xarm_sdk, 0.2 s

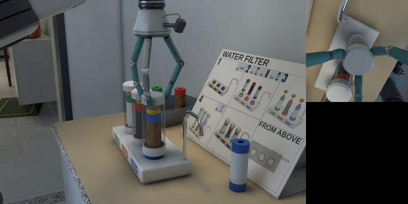R 491 -366 193, 0 0 -100, -100 7 0, 50, tips 0 -30 199, 30 16 200, -24 17 199. Base. Camera 235 -1075 409, 32 90 -29, 94 -34 -1
arm.set_servo_cartesian([490.7, -365.7, 193.2, -179.9, 0.1, -94.2])
arm.set_gripper_position(241)
arm.move_thumb(0.0, -30.5, 198.7)
arm.move_index(30.0, 16.0, 199.7)
arm.move_middle(-23.7, 16.9, 198.9)
base.move(0.0, 0.0, 0.0)

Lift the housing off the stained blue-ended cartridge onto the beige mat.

arm.set_servo_cartesian([491.1, -365.8, 194.8, -180.1, -0.3, -69.7])
arm.set_gripper_position(168)
arm.move_thumb(0.0, -11.5, 193.7)
arm.move_index(1.6, -0.8, 189.6)
arm.move_middle(-0.2, 4.7, 191.0)
